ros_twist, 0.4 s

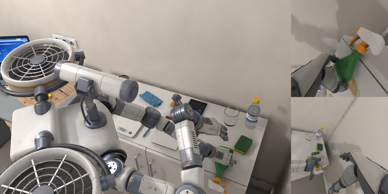R 421 -121 421, 0 0 -100, 100 0 0, 96, tips 15 -12 123, 21 106 124, 4 106 125, -13 107 122, -28 104 102. L 576 -19 41, 34 43 -83, -72 69 6, 74, tips 16 -6 124, 24 -95 125, 6 -95 125, -9 -41 57, -22 -41 52. Camera 95 -703 1303, 14 70 -70, 95 -29 -10

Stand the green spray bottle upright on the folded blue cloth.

right_twist: {linear: {x: 0.000, y: 0.000, z: 0.000}, angular: {x: 0.00, y: 0.00, z: 0.00}}
right_gripper: {position: 0.096}
right_thumb: {thumb_x: 0.000, thumb_y: 0.000, thumb_z: 0.000}
right_index: {index_x: 0.000, index_y: 0.000, index_z: 0.000}
right_middle: {middle_x: 0.000, middle_y: 0.000, middle_z: 0.000}
right_ring: {ring_x: 0.000, ring_y: 0.000, ring_z: 0.000}
right_little: {little_x: 0.000, little_y: 0.000, little_z: 0.000}
left_twist: {linear: {x: 0.012, y: 0.024, z: 0.073}, angular: {x: 0.00, y: 0.00, z: 0.00}}
left_gripper: {position: 0.059}
left_thumb: {thumb_x: -0.008, thumb_y: -0.002, thumb_z: -0.001}
left_index: {index_x: 0.000, index_y: 0.000, index_z: 0.000}
left_middle: {middle_x: -0.001, middle_y: 0.003, middle_z: -0.001}
left_ring: {ring_x: -0.001, ring_y: -0.006, ring_z: -0.004}
left_little: {little_x: 0.000, little_y: -0.002, little_z: -0.003}
